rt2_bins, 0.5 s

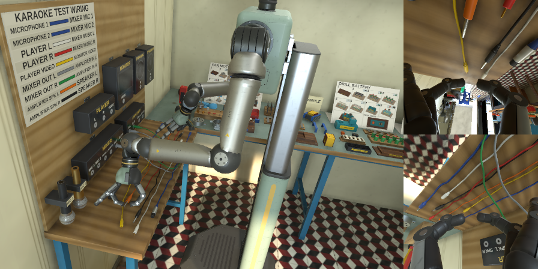R 401 -107 114, 36 -19 -91, 53 85 4, 19, tips 0 -19 129, 23 102 129, 0 18 131, -23 102 129. L 407 418 62, -10 43 -90, -95 -30 -3, 19, tips 0 19 129, 23 -103 129, 0 -17 131, -23 -102 130. Base. Camera 12 1140 821, 17 -86 -48, -97 -24 9

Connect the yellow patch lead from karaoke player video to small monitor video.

0 113 108 116 124 126 57 218 128 128 128 128 128 128 128 128 128 128 128 128 138 139 106 128 129 132 217 128 128 128 128 128 128 128 128 128 128 128 128 128 128 128
